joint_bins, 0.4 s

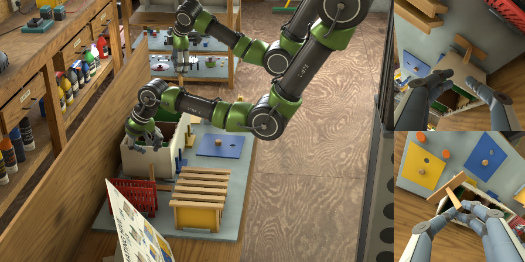R joints 9 19 101 -20 -89 -137, 603 -322 271, 5 14 -99, -58 81 8, 0, tips 0 -10 144, 12 11 147, -12 1 143. L joints -13 21 78 -4 -68 -132, 635 45 169, -6 -40 -91, 88 41 -24, 21, tips 0 19 145, 12 -19 147, -12 -18 147. Torso joints 825. Base. Camera 196 1521 1089, 16 -85 -49, -99 -16 -4

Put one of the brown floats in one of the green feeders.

112 142 100 143 156 81 0 128 128 128 128 127 127 128 128 128 128 128 129 128 128 128 42 128 128 128 128 128 128 128 128 128 128 128 128 128
